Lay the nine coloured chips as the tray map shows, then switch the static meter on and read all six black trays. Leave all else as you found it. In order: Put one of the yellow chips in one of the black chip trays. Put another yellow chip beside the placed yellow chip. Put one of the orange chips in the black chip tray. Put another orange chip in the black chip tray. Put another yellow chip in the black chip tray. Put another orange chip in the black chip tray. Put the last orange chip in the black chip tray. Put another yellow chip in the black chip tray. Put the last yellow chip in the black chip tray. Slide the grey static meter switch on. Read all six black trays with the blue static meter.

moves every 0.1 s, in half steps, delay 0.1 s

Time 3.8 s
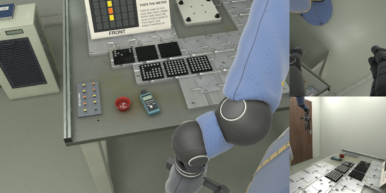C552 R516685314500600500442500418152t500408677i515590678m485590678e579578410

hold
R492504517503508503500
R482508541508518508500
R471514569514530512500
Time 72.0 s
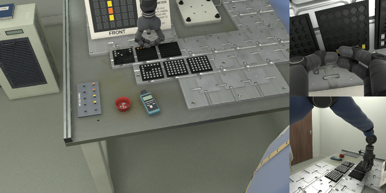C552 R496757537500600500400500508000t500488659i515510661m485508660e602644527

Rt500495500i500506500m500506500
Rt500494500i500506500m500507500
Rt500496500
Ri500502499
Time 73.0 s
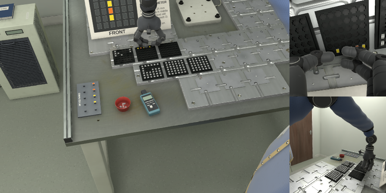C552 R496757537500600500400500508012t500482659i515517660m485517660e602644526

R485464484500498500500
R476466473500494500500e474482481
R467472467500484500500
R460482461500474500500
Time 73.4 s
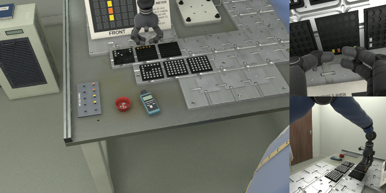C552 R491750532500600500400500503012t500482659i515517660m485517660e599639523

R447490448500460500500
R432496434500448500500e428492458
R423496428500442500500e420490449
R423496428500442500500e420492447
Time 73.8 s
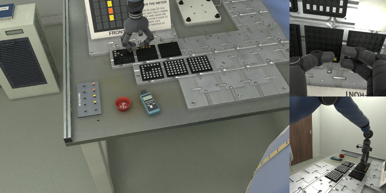C552 R478749520500600500405500468012t500482659i515517660m485517660e585636514

R425496428502442500500e423496446
R425498428500442500500e424498442
R423498428500442502500e425498438
R423498428500442502500e426510443
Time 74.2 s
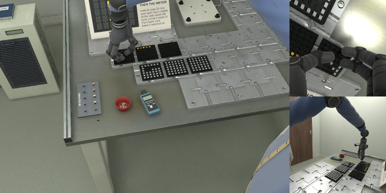C552 R462749505501600500427500431012t500482659i515517660m485517660e569634501

R423498428500442502500e427524447
R425498428500442502500e426522441
R425496428501442502500e427510428
R426496430501444502500e428518431
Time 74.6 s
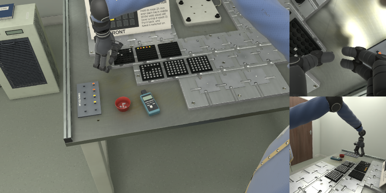C552 R443749489500600500468500405012t500482659i515517660m485517660e554636488

R440496442500454502500e439530448
R455502456500466500500e453528458
R464504469501478502500
R470508470501488502500
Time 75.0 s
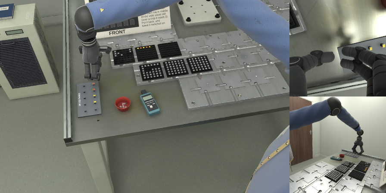C552 R434750481500600500489500401012t500482659i515517660m485517660e545640478

R476518471500494500500
R477526476
R485526484
R494518492
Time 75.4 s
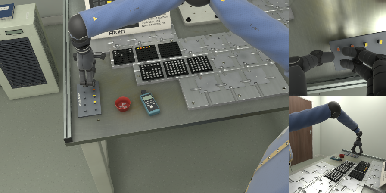C552 R429756476501600500492500400012t500482659i515517660m485517660e539644473

hold
R502500499
hold
hold
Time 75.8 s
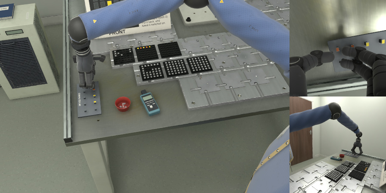C552 R429756476500600500492500400012t500482659i515517660m485517660e539645474

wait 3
R503498497
hold
hold
R500498498
hold
hold
R500506498
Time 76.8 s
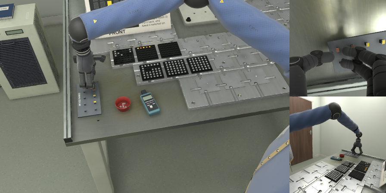C552 R430757476500600500492500400012t500482659i515517660m485517660e540645474

R500512498
R500512498
R500504498
R500500498
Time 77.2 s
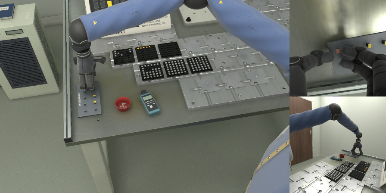C552 R429759476500600500492500400012t500482659i515517660m485517660e539647475

hold
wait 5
Rt500506500i500495500m500495500
hold
Rm500495500
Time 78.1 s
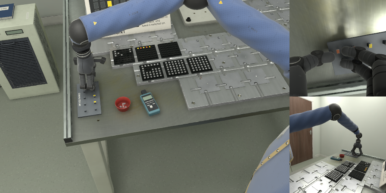C552 R429759476500600500492500400005t500486659i515514660m485514660e539647475

Rt500504500i500495500m500495500
Rt500503500i500495500m500495500
Rt500504500i500495500m500495500
Rt500500499i500500499m500500499
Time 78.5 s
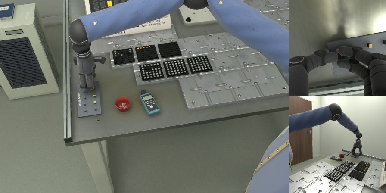C552 R429759476500600500492500400000t500489659i515511661m485508660e539647475

Ri500500499
hold
Rt500502499i500497499m500499500
hold
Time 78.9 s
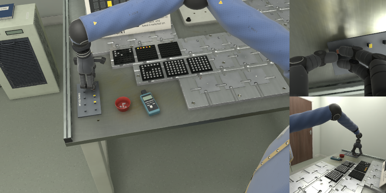C552 R429759476500600500492500400000t500489658i515511660m485509659e539647475

hold
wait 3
R502488499
R504480499
R509466504
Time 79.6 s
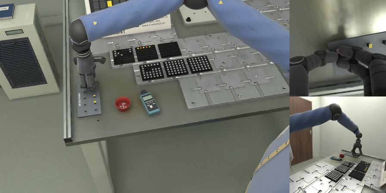C552 R430757477500600500492500400000t500489659i515511660m485508659e540646475

R514460510500502500500
R519464515500512500500
R526474521500522500500
R543482535500536500500
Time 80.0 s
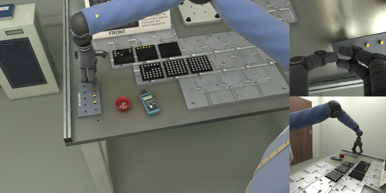C552 R433751479500600500486500401000t500489659i515511660m485508659e544642478

R559488552500548500500e545496559
R570492560500556500500
R573496561500558498500
R575498564500560498500
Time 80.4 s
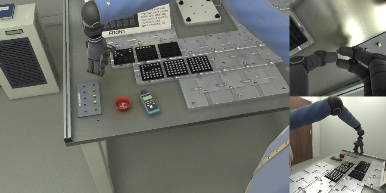C552 R445749491499600500452500412000t500489659i515511660m485507659e557641493

R573498563500560498500
R573498563498560500500e560514564
R575498564500558500500e562506557
R575496564500558498500e561494544
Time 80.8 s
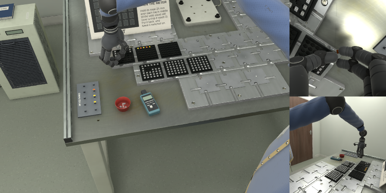C552 R461750505499600500419499442000t500489659i515511660m485507659e572642508

R573496563500560498500e558496539
R571496563500560498500e561508544
R571496563500558500500e563516546
R561498554500550500500e552518540
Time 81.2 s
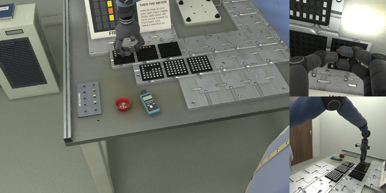C552 R476749519500600500402500481000t500489659i515511660m485507659e586642518

R550500541500538498500e538516528
R536504529500526498500e524514520
R528508521500516498500
R526516519
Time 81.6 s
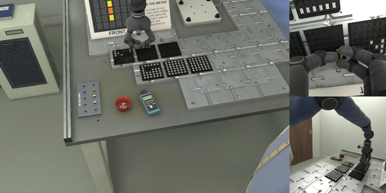C552 R486751529500600500400500508000t500489659i515511660m485507659e594644523

R524524520
R517524514500500500500
R507518504
R503508497
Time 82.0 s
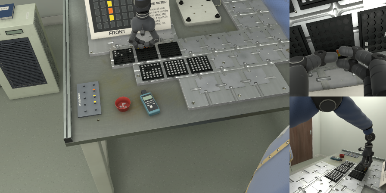C552 R490756532500600500400500509000t500489659i515511660m485507659e597647526

hold
R500498498
hold
hold
